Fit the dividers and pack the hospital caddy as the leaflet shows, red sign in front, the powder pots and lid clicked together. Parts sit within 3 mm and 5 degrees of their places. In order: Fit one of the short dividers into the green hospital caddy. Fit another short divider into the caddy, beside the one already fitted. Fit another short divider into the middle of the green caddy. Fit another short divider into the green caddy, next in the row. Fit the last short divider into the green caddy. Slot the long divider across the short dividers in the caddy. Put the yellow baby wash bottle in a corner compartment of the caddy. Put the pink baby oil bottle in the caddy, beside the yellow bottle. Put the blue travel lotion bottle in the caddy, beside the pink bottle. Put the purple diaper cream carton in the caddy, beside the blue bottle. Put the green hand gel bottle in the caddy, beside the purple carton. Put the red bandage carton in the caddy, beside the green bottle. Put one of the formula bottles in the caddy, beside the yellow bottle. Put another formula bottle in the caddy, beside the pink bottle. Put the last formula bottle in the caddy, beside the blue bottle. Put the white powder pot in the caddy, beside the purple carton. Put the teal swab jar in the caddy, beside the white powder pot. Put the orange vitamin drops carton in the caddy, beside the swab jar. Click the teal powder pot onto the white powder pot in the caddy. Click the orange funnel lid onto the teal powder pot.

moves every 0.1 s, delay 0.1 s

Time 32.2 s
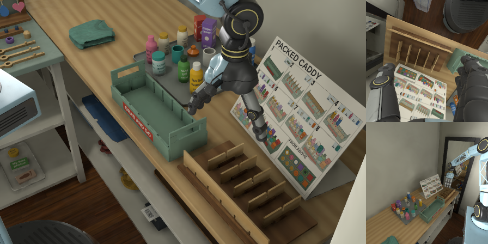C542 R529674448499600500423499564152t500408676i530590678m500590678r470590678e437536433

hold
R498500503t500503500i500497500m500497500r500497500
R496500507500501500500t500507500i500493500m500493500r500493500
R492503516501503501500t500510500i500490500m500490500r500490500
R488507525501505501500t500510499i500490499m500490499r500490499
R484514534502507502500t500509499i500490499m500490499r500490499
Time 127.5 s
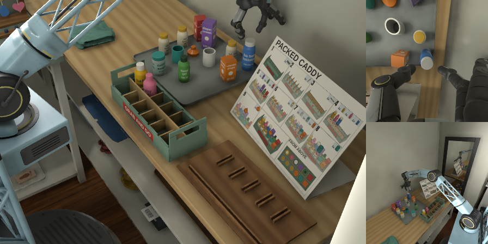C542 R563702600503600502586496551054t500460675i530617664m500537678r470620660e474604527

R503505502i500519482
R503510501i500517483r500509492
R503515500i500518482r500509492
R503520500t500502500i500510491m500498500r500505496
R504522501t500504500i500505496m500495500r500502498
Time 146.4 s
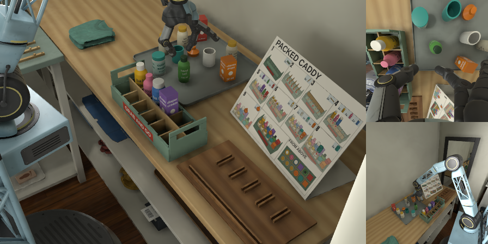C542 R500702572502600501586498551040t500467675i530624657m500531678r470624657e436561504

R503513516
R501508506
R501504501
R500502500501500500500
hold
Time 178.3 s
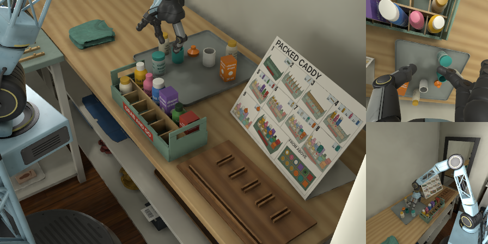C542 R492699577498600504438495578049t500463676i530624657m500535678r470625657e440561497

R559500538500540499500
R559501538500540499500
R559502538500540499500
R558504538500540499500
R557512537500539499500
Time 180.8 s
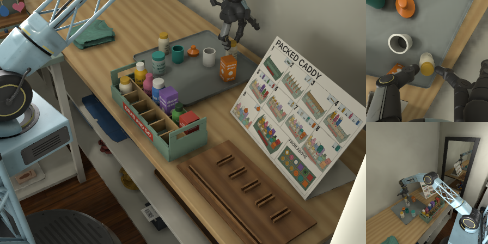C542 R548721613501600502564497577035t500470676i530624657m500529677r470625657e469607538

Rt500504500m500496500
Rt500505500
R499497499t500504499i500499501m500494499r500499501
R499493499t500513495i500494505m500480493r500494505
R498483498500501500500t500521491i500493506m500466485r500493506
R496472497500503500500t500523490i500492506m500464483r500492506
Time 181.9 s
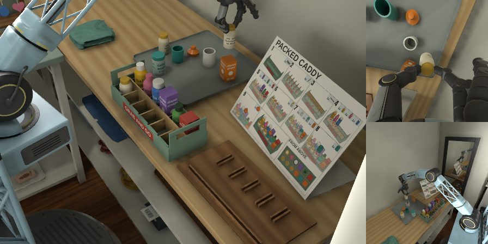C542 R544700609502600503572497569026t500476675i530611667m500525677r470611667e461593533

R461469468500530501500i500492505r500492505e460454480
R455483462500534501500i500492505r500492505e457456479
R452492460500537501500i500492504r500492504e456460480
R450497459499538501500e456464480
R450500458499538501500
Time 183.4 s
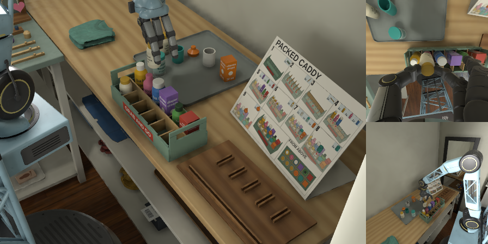C542 R474686552502600499543498410026t500476675i530594676m500525677r470594676e400547494

R469532474499524501500
R481536484499515501500
R490532491499508501500
R496522497
R498512499
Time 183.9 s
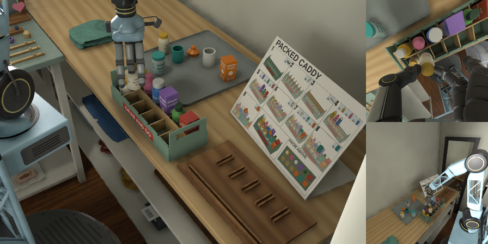C542 R460699541501600497507497400026t500476675i530594676m500525677r470594676e398546491

R500504500
R500502500
hold
hold
hold
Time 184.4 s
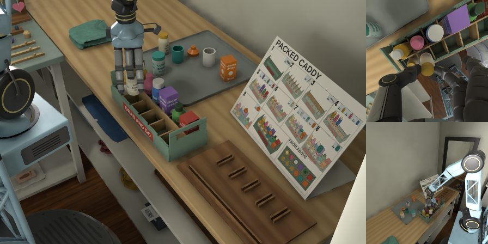C542 R459703541501600497507497400026t500476675i530594676m500525677r470594676e399547494

R500503501499500500500
R499508502498500499500
R499516503498500499500
R499522502
R500526501
R500527500
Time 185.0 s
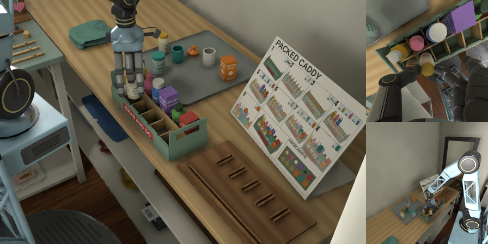C542 R459709542501600495507494400026t500476675i530594676m500525677r470594676e402549500

R500522499
R500517499
R500511500
R500508500
R500504501
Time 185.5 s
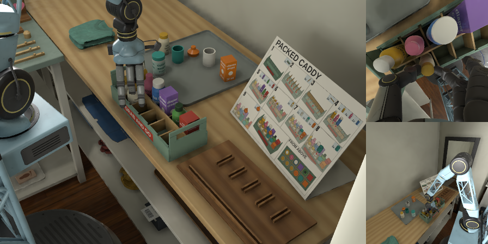C542 R459720541501600494507494400026t500476675i530594676m500525677r470594676e408552508

R500502500t500517494m500472489
R500500500499500500500t500506498m500490497
R500500500t500499500m500500501
Rm500501500
Rt500499500
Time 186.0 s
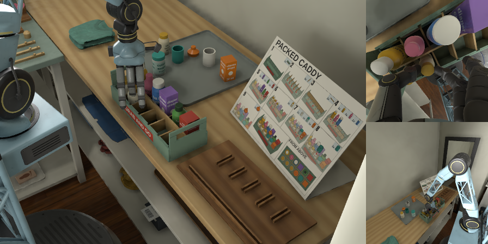C542 R459721542501600494507494400028t500475675i530594676m500526678r470594676e409553510

Rm500500499
Rt500497500m500502500
Rt500493500i500510495m500505500r500510495
Rt500491500i500520489m500506500r500519489
Rt500494500i500520489m500503500r500520489
Rt500498500i500519488r500519487
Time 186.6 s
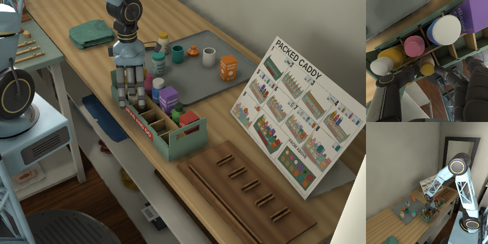C542 R459721542501600494507494400039t500468675i530603672m500531678r470602672e409553510

Ri500512491r500512491
Ri500508493r500509493
hold
Ri500504496
Ri500505496r500501499
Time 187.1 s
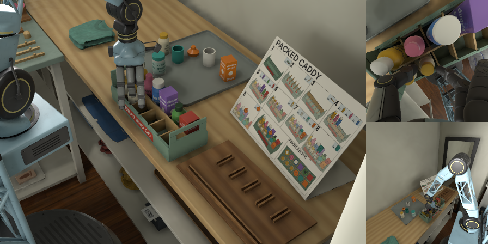C542 R459721542501600494507494400043t500466675i530621661m500532678r470624657e409553510

hold
hold
R500495500i500501499
R500489500
R500478502
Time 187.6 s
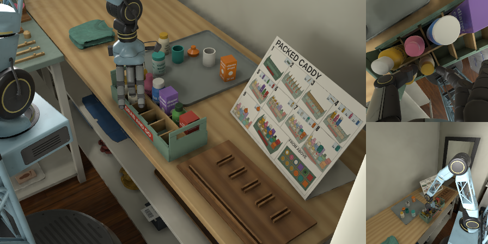C542 R459720542501600494507494400043t500466675i530625657m500532678r470625657e408553509

R501469505501499500500t500497500m500502500
R504460514501497500500t500496500m500503500
R506457523500495500500
R510467539500492500500
R514482552500489501500
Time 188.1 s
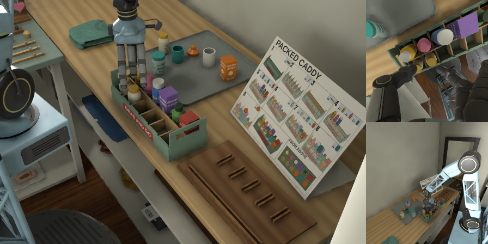C542 R461702548502600495511495401049t500463675i530625657m500535678r470625657e401548499

R516495561500487501500
R516499563500487501500
R515500562501487500500
R516500561501487500500
R517501562501487500500
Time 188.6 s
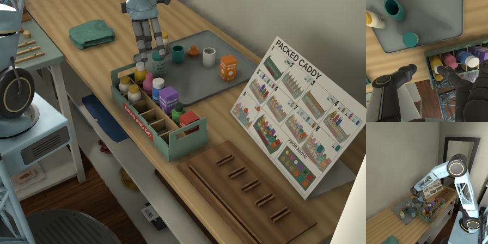C542 R469699578502600495533495406049t500462675i530625657m500535678r470625657e407554514

R516501562502487500500e521520533
R516503561502487500500
R516507560502487500500
R515514558501487500500
R514521554501488500500
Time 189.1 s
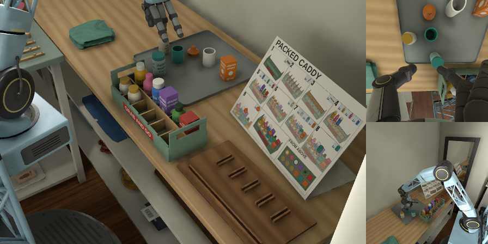C542 R477701609502600496554496416049t500462675i530625657m500535678r470625657e417565532

R512522544502490500500
R509520534502493500500
R505515520501496500500
R503512509
R501507502
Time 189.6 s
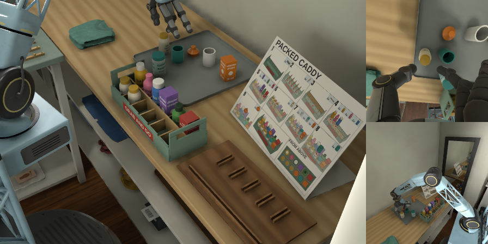C542 R481710627501600497564497424049t500462675i530625657m500535678r470625657e425578547

hold
hold
R500500500
hold
hold
R500503500
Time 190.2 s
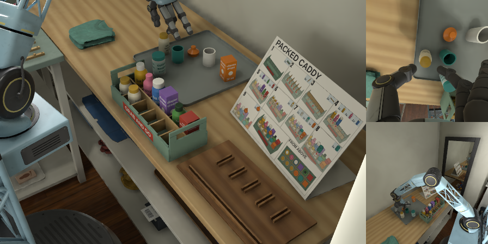C542 R482712627502600497564497424049t500462675i530625657m500535678r470625657e425579548

R500507501
R500512501
R500515502t500501500m500499500
R500516501t500504500m500496500
R500516501
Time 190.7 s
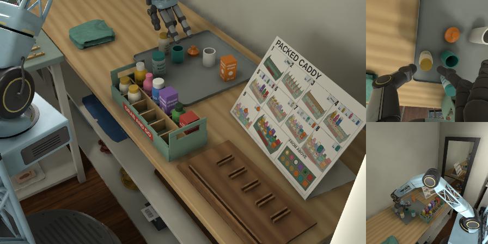C542 R482717628502600497564497424049t500462675i530625657m500535678r470625657e426581550

R500513500t500504500m500496500
R500509500t500504500m500496500
Rt500504500m500496500
Rt500504500m500496500
Rt500504500m500496500
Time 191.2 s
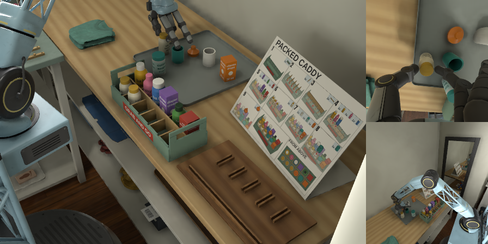C542 R482722628502600497564497424037t500468675i530625657m500529678r470625657e427584552

Rt500504500m500496500
Rt500504500m500496500
Rt500499500m500496500
R500497499t500503499i500499501m500493498r500499501
R500492499t500513496i500495504m500480492r500494505
R500482497t500523492i500493506m500468486r500493506
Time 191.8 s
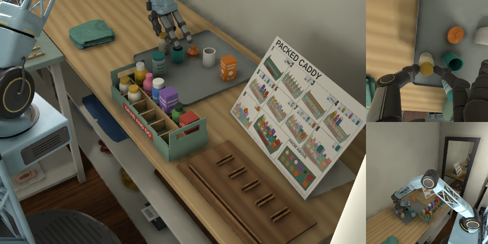C542 R482721628502600497564497423030t500471676i530625657m500524678r470625657e427584552

R499471494501501500500t500525490i500493506m500467484r500493506
R499457490501502500500t500525490i500492506m500466484r500492506
R498446487500503500500i500492506r500492506
R498440482499504500500t500524491i500492506r500492506e487472469
R497441474499506500500i500492505r500492505
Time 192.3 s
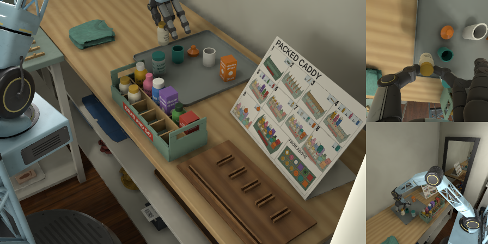C542 R481705624502600499563498422026t500473675i530614666m500523677r470614666e423575544

R496449462500509501500i500492505r500492505
R494460451500512501500
R493474442499513501500i500493504m500465484r500493504
R491487436499514500500
R491496433499515500500
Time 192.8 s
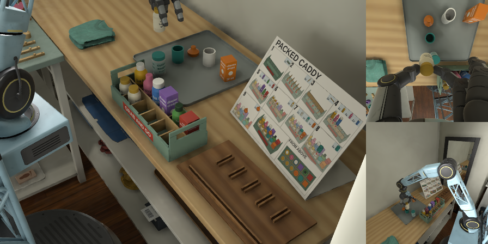C542 R478682604502600499549498413026t500473675i530604672m500523677r470604672e414560524

R491499433499516501500i500497501r500497501
R492500433499516501500
R491500434499516501500i500497501r500498501
R491500433499515500500i500496501r500496501
R491500433499515500500
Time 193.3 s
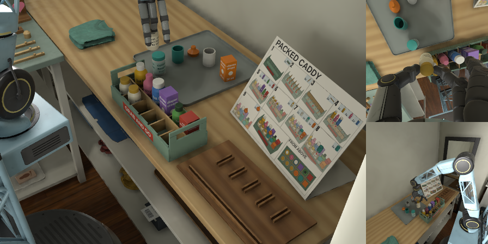C542 R474681571501600498524498403026t500473675i530598675m500523677r470598675e404550503

R491502434499515500500
R491504434499515501500
R492515441499514501500
R494532453499511500500
R495544468499508500500
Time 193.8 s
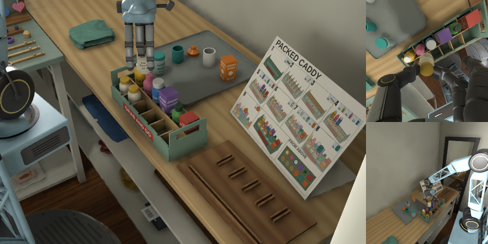C542 R469684539500600498498498400026t500473675i530594676m500523677r470594676e395545484

R497544480499505500500
R498534488
R499522494
R500512499
R500505500
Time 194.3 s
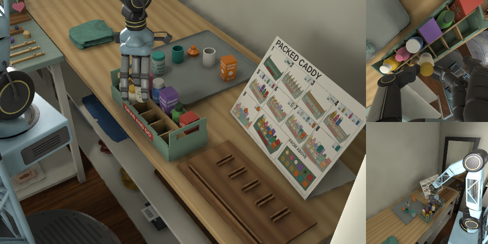C542 R468702529500600498490498400026t500473675i530594676m500523677r470594676e401547490

hold
R500500500
R500500500
hold
hold
